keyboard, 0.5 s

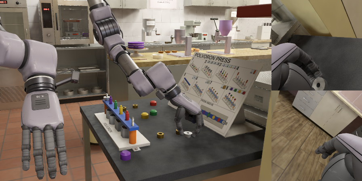R -171 273 495, 0 100 0, 36 0 -93, 96, tips 15 -12 123, 26 105 124, 5 106 125, -16 106 122, -40 102 103. L 181 363 820, 1 100 0, -98 0 18, 22, tips 15 -26 124, 22 -63 125, 5 -63 125, -12 -41 57, -27 -38 53. Base. Camera 397, 0 25 97, 100 0 0

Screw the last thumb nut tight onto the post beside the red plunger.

L> a80 r61 s14 e14 x15 thumb 0 -5 -1 index -1 3 -1 middle 0 2 -1 ring 0 -2 -1 little 0 -1 -1
